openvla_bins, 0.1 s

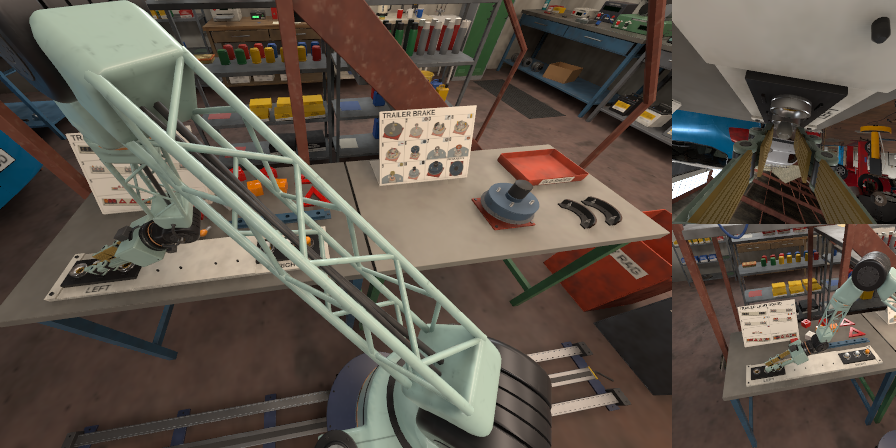R -730 117 692, -91 34 22, 14 78 -61, 35. Base. Camera 675, 0 -63 -77

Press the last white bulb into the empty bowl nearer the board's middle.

128 126 126 128 128 128 51 128 128 128
